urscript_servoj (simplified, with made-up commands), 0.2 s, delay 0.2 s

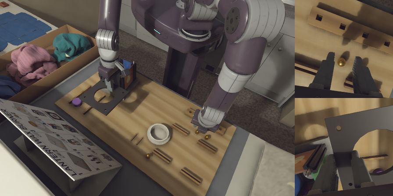R joints -42 52 13 86 0 29 110, 395 115 146, 1 0 -100, 92 39 1, 28. L joints 60 54 24 100 -28 22 -2, 158 440 63, -30 -18 -94, -50 86 0, 34. Torso joints 809. Base. Camera 595 617 720, -39 -50 -78, -83 56 6
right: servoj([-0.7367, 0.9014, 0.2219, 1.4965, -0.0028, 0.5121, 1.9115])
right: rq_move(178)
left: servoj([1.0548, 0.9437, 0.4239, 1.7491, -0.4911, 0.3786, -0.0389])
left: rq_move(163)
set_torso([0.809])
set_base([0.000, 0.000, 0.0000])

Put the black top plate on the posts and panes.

right: servoj([-0.7293, 0.6588, 0.2823, 1.7487, -0.0087, 0.4470, 1.8698])
right: rq_move(209)
left: servoj([1.0547, 0.9434, 0.4244, 1.7491, -0.4923, 0.3774, -0.0378])
set_base([0.000, 0.000, -0.0002])
